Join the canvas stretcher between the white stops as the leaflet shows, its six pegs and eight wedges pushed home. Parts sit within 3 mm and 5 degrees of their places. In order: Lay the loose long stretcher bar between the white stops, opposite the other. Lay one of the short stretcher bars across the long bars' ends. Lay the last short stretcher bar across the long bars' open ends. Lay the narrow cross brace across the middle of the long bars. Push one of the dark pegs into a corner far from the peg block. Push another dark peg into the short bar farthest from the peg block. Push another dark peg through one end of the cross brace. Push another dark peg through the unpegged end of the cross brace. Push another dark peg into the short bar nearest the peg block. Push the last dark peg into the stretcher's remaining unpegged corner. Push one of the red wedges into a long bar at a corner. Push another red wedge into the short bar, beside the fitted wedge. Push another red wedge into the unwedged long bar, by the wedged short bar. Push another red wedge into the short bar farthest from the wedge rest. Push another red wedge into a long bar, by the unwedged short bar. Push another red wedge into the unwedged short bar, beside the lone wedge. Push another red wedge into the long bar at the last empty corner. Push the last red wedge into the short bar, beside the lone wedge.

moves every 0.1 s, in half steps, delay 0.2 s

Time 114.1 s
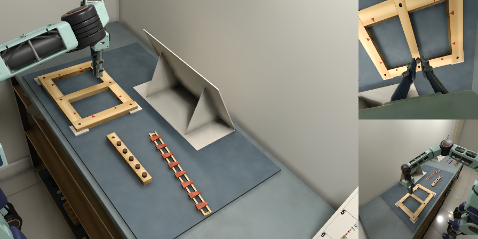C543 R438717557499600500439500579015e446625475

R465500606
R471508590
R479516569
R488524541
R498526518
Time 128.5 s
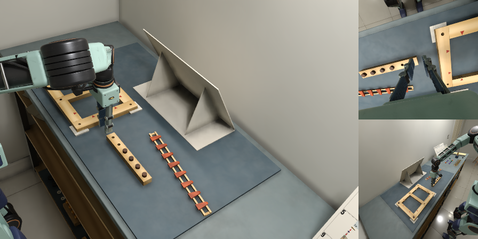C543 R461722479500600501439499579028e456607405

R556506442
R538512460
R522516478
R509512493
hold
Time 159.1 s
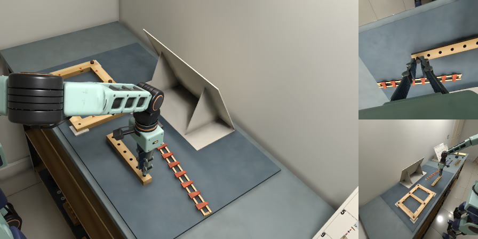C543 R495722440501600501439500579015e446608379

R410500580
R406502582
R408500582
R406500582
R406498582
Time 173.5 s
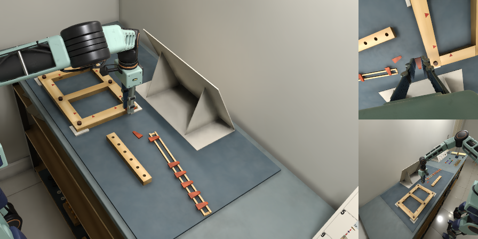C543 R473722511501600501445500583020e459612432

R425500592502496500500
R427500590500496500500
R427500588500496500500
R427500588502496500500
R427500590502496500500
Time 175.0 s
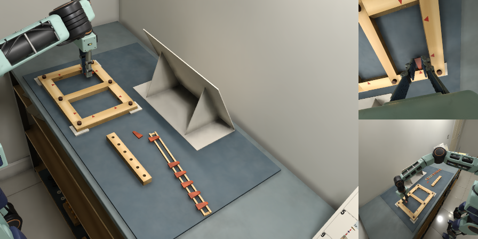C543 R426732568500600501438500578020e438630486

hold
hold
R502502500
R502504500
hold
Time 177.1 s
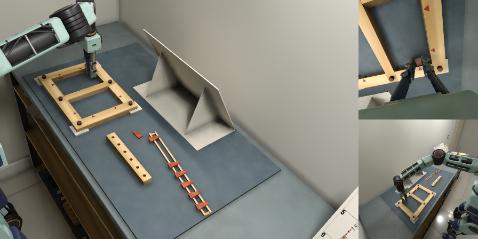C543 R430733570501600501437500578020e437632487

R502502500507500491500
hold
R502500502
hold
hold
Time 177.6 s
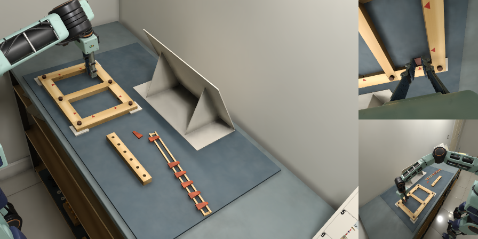C543 R430733570507600506437500578020e437629486

R500500502500500500507
hold
hold
hold
hold
hold
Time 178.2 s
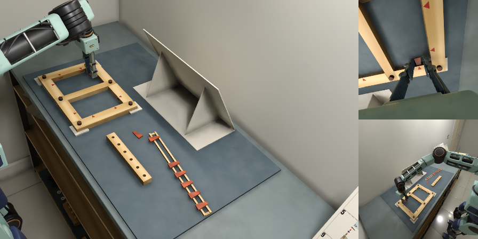C543 R430733571507600506437500578028e437629486

R500482500
R502464498500502500503
R510452485500508500500
R523450467500514500500
R540466441498528502500
R556488418498540504500
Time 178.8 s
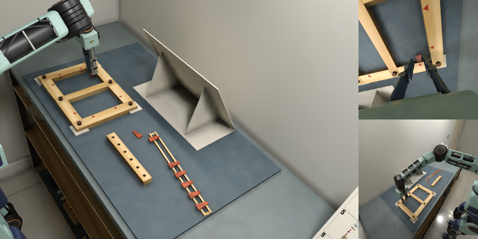C543 R431726569507600505439500580031e438625484

R564500405498544504500
R566500402498546504500
R566500400498546504500e536474422
R568502400498546504500e532478420
R566500402498546502500e526478423
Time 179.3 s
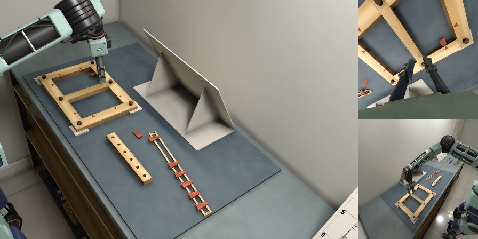C543 R448722545506600503476499597031e450613462

R566500402498546502500e520478423
R568500400500546504500
R568500400500548504500
R568500400500548504500
R566500400500546504500
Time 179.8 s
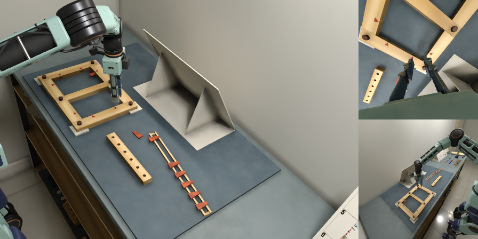C543 R466722518503600501520499598031e456606440

R564500403500544502500
R559502411500540502500
R545518431500532502500
R533534452500524500500
R518538478500512500500
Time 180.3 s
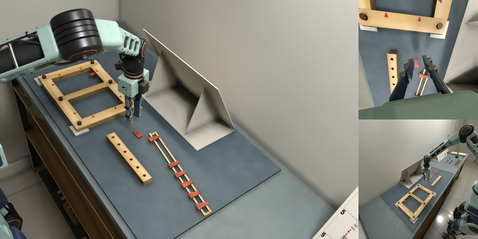C543 R483722494501600501555499583031e456604424

R505530493
R500518500
R500506500
hold
hold
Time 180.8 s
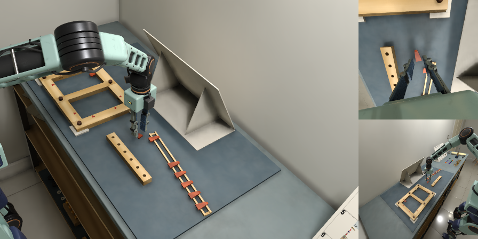C543 R487730488500600501564499577031e458608422

R498512500498500500500
R498524500
R500522500
R500514500
hold
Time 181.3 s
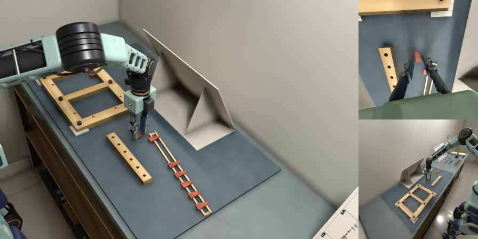C543 R487733488500600500564499577031e459610423

hold
hold
R500500500500500502488
hold
hold
hold
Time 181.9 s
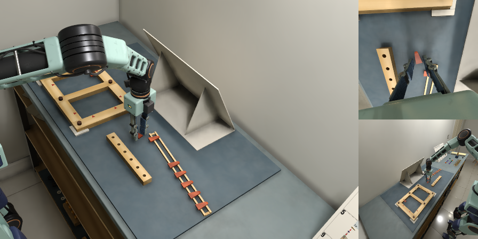C543 R487735488500600500564500577027e460611423

hold
hold
R500482500
R498462502
R491446511500502500500
R481442526
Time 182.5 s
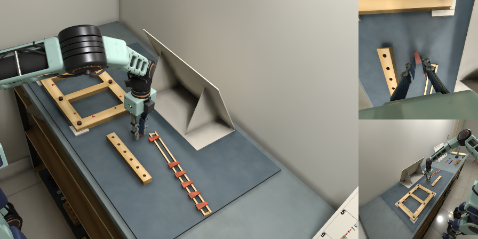C543 R487732488500600500564500577020e458609422

R459462553498504498500
R442486579498506496500
R431498592496506496500
R428500594496508498500
R424500597498508498500
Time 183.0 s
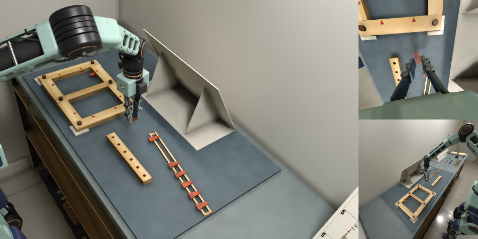C543 R479722499501600500567499575020e455603430

R426502596498506498500
R426500596498506498500
R426500596500508496500
R426500598500508496500
R426500596498508498500
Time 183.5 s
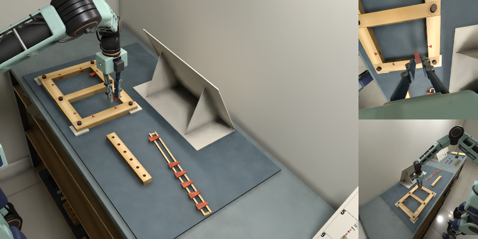C543 R458722525503600496571501570020e450604454

R424500599498508498500
R426500596498506496500
R428498594500506496500
R433502588500506498500
R447518568500506498500
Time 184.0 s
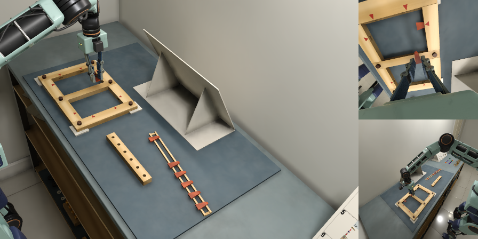C543 R437722551505600492576501564020e438612478

R463534548500504498500
R482538524
R495532509
R500518502
hold
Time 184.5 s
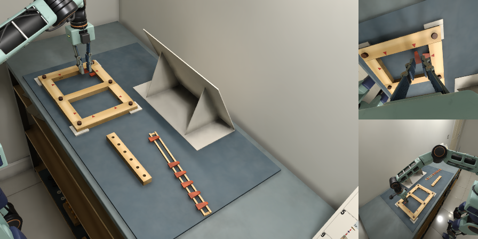C543 R424729568507599490579501561020e426624494

hold
hold
hold
R498504502
R496506502
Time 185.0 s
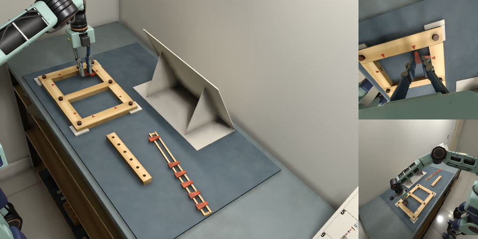C543 R424730568507599491579500561020e427625494

R496506502
R498504502
R498504504
R497502506
R495502507
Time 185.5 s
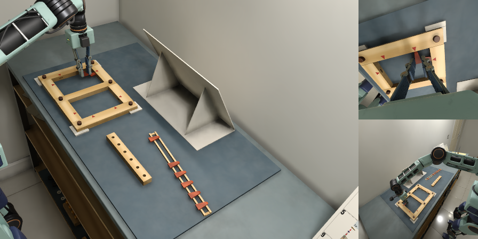C543 R423731568507599491579500561020e426626495

R494502505
hold
hold
hold
R498500504500498502500
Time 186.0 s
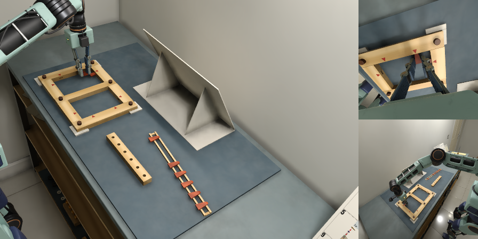C543 R422732570507599491579500561020e425627496

R497500506502498504500
R495500507
R495500507502500502500
R495502507504500502500
R497502506504500504500
R498502502511500509500
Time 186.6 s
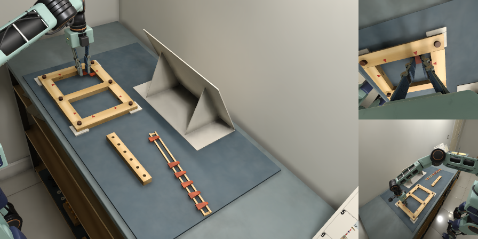C543 R421732571504600493579501562021e426627495

R500504500517500512500
R502502498517500512500
R500502500513500511500
R498502502507500507500
R498500502502500504500
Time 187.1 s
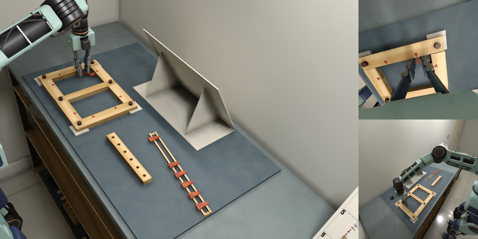C543 R421733572496600505578500562021e434625489

hold
R500500500
hold
hold
R500500500500500500507
hold
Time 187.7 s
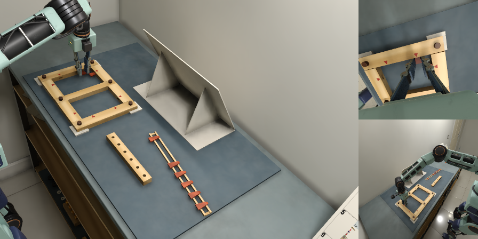C543 R421733572494600507579501562020e435625488

hold
hold
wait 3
R502496498500500500503
R502480498
R504464496
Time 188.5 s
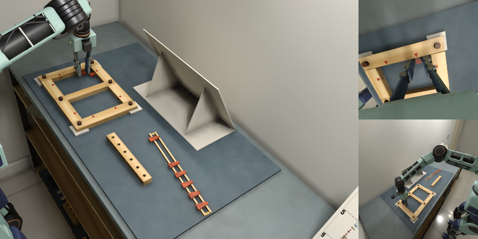C543 R421733572494600507579501562028e435625488

R514454482500506500500
R526454465500514500500
R548470439498522500500
R564490417498530500500
R572500406498534500500
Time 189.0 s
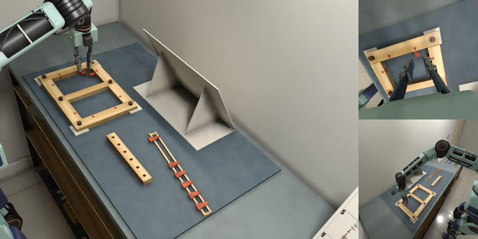C543 R424724568494600508582500558031e437617482

R574500404496534500500e525456433
R574500404496534500500e521458433
R572500404496534500500
R574500402496534500500
R574500404498534498500
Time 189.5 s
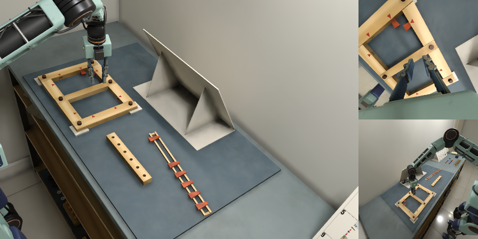C543 R444722543497600508595501530031e445605463

R572500404498534498500
R572500404496534500500
R574500404496534500500
R576502403496534500500
R572500406496534500500
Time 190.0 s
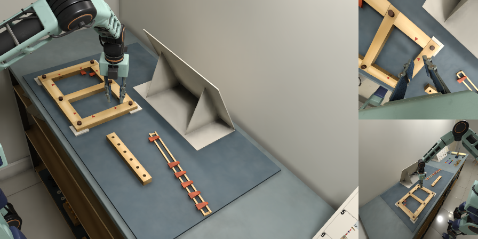C543 R464722517500600506600500497031e449597445

R574500404498534500500
R574500402498534500500
R574500404498534500500
R574500406496534500500
R572502406496534500500
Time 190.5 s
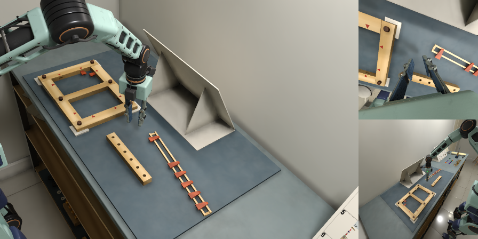C543 R487722487501600504592501462031e452596425

R574500404498534500500
R576500401498534500500
R574500404498534500500
R572500406498534500500
R574500406498534500500
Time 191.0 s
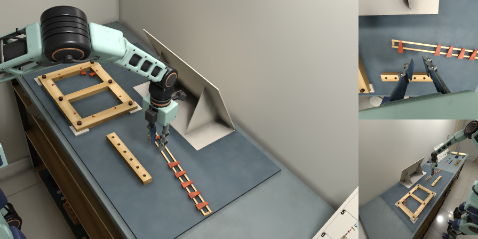C543 R506722463501600502577501437031e454599415

R571502410498532500500
R558512425498526500500e513534489
R544522443498520500500
R525528467498512500500
R511528487
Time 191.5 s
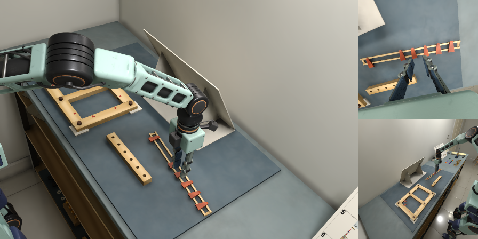C543 R525723439499600501555501416031e457608407

R502518498
hold
R500500500
hold
R500502502
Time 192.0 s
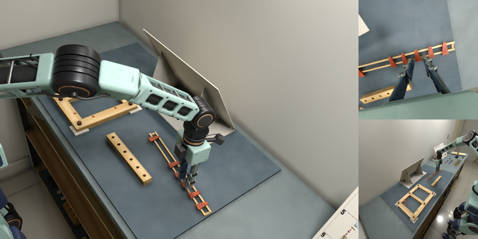C543 R529729435499600500550501414031e459614406

R500510502500502498500
R500520502
R498520502
R500514502
R500506500
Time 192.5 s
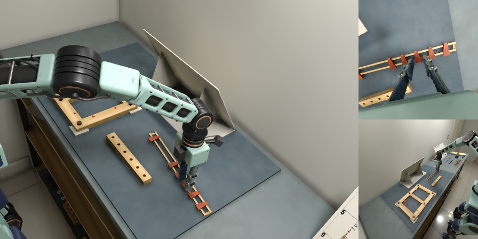C543 R529732435500600500549500413031e460615407

hold
hold
R500500500502500500488
hold
R500500500500500500500
R500500500
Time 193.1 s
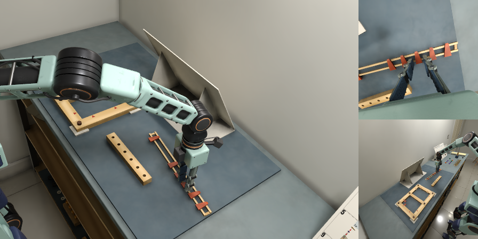C543 R529733435500600501549500413030e460616406

hold
hold
R500482500
R496462502500498500500
R484452516500488500500
